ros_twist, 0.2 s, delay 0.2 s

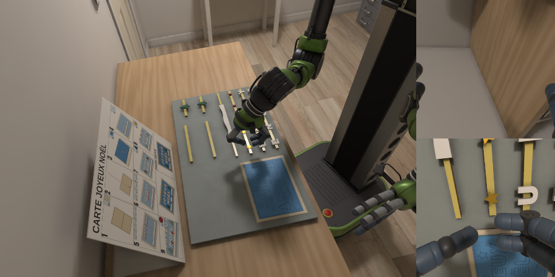R 539 -11 61, 1 0 -100, -95 32 -1, 16, tips 0 -16 127, 12 17 129, -12 17 129. L 492 371 144, 94 -5 -34, -34 2 -94, 126, tips 0 75 145, 12 -74 147, -12 -74 147. Base. Camera 869 469 776, -25 -61 -76, -88 47 -9

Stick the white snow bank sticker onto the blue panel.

right_twist: {linear: {x: -0.011, y: -0.186, z: -0.021}, angular: {x: 0.00, y: -0.01, z: 0.02}}
right_gripper: {position: 0.012}
right_thumb: {thumb_x: 0.000, thumb_y: -0.006, thumb_z: 0.005}
right_index: {index_x: 0.000, index_y: 0.000, index_z: 0.000}
right_middle: {middle_x: 0.000, middle_y: 0.000, middle_z: 0.000}
left_twist: {linear: {x: 0.000, y: 0.000, z: 0.000}, angular: {x: 0.00, y: 0.00, z: 0.00}}
left_gripper: {position: 0.126}
left_thumb: {thumb_x: 0.000, thumb_y: 0.000, thumb_z: 0.000}
left_index: {index_x: 0.000, index_y: 0.000, index_z: 0.000}
left_middle: {middle_x: 0.000, middle_y: 0.000, middle_z: 0.000}
cmd_vel: {linear: {x: 0.000, y: 0.000}, angular: {z: 0.00}}
